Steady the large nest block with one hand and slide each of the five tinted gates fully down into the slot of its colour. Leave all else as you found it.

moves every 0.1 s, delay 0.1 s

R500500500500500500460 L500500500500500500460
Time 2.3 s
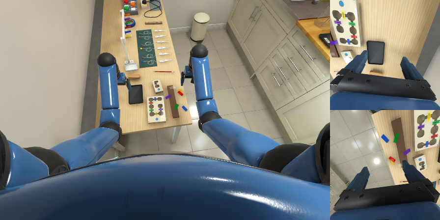C565 R539675375500600500400500499094e548638298 L436678367500600500400500499094e442643290

R499501501501505502460 L504501501500505498460
R499502502503513504460 L511503503501512494460
R498505504505525507500 L519507505502522489500
R496508507507536512500 L527509508504533485460
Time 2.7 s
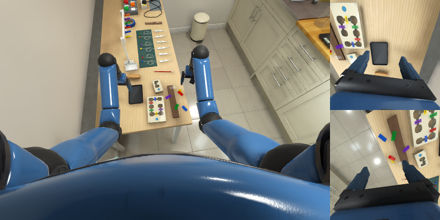C565 R539675376496600503401496514087e549639298 L439679367506600500401506513077e442643291

R495509508507540516460 L532510509507538482460
R496508509507541519465 L534511509510538481460
R495508509505541522500 L533511509513536480460
R495508508503540524500 L533510509516536480461
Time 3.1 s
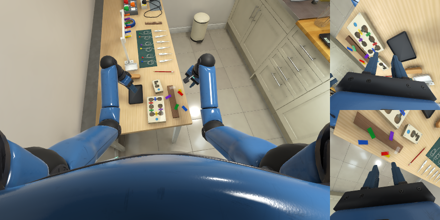C565 R537679379478595521432470566031e552643291 L453684371534594500429525565031e442642292

R495508508501538526500 L533509509519535480500
R496507508499536528500 L532509509521533481500
R496507508496535530500 L528508508520528484500
R496507508495534532500 L523506507517521487500
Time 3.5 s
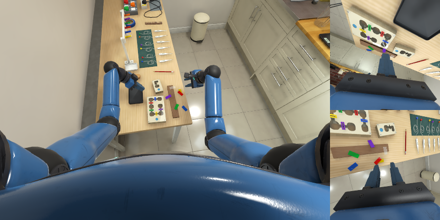C565 R535683383459582540495455589031e555647282 L468688375560580500479515597000e441640295

R496507508493532533500 L516504505513514491500
R496507507491529533500 L509502502508508495500
R497505506491525530500 L504500501504504498500
R498504504491519525500 L501500500501501499500
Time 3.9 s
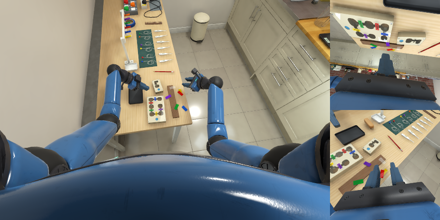C565 R533686387445563554555479581031e557649276 L474690377569572500499500600000e441638298

R499502503494512517500
R499501502497506509500
R499501501498503504500
hold
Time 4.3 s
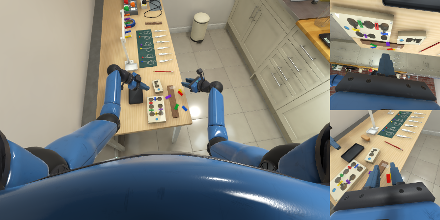C565 R533687388441555559570499571031e557650274 L474690377570572500499500600000e441638298

hold
hold
R500502499 L500502500
R500509500e500509500 L500509500e500509500
R500518500e500518500 L500517500e500518500
